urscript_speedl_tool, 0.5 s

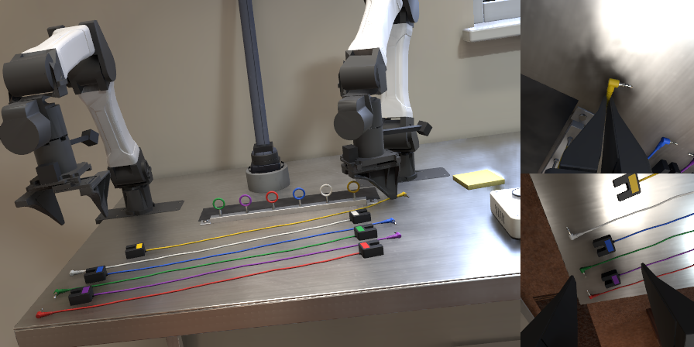R -351 300 945, 4 100 -1, 100 -4 -1, 75. L 207 400 1111, -2 100 1, 27 1 -96, 3. Camera 419, -4 28 96, 99 15 0

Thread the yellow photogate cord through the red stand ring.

speedl(in_tool([0.000, 0.000, 0.000, 0.00, 0.00, 0.00]), a=5) # right
rq_move(0) # right
speedl(in_tool([-0.103, 0.018, -0.098, -0.03, -0.02, -1.34]), a=5) # left
rq_move(251) # left
